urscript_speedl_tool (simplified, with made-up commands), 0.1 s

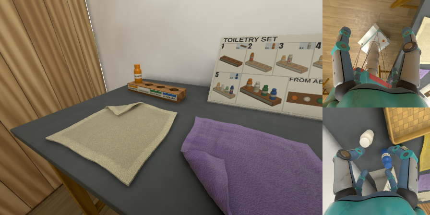R 741 32 239, 0 100 2, -100 0 2, 69, tips 0 -41 123, 41 0 123, 0 41 123, -41 0 123. L -291 19 4, 0 100 -1, -43 1 90, 126, tips 0 73 123, 73 0 123, 0 -73 123, -73 0 123. Base. Head -25 28. Camera 206, 0 46 89, 100 0 0

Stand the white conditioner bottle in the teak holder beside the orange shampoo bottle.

right: speedl(in_tool([-0.013, -0.110, 0.036, 0.00, 0.00, 0.00]), a=5)
right: rq_move(115)
right: set_thumb([0.000, 0.000, 0.000])
right: set_index([0.000, 0.000, 0.000])
right: set_middle([0.000, 0.000, 0.000])
right: set_ring([0.000, 0.000, 0.000])
left: speedl(in_tool([0.000, 0.000, 0.000, 0.00, 0.00, 0.00]), a=5)
left: rq_move(0)
left: set_thumb([0.000, 0.000, 0.000])
left: set_index([0.000, 0.000, 0.000])
left: set_middle([0.000, 0.000, 0.000])
left: set_ring([0.000, 0.000, 0.000])
set_base([0.000, 0.000, 0.00])
set_head([0.00, 0.00])
